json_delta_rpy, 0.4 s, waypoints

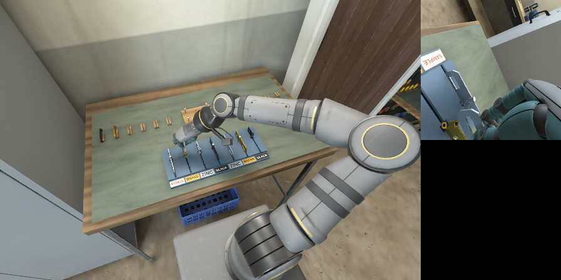R 416 85 90, 34 7 -94, -1 100 7, 0, tips 13 33 105, 20 44 106, 7 42 106. Base. Camera 10 134 623, 58 -20 -79, -32 -95 0

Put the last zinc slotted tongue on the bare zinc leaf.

{"arm": {"position": {"x": -50.2, "y": -46.9, "z": -15.6}, "rotation": {"roll": -0.1, "pitch": 0.3, "yaw": 0.2}, "thumb": {"thumb_x": 0.4, "thumb_y": 12.4, "thumb_z": -4.2}, "index": {"index_x": -1.3, "index_y": -5.7, "index_z": -2.1}, "middle": {"middle_x": -1.8, "middle_y": -7.1, "middle_z": -3.6}}, "base": {"forward": 0.0, "left": 0.1, "turn_left": 0.0}}
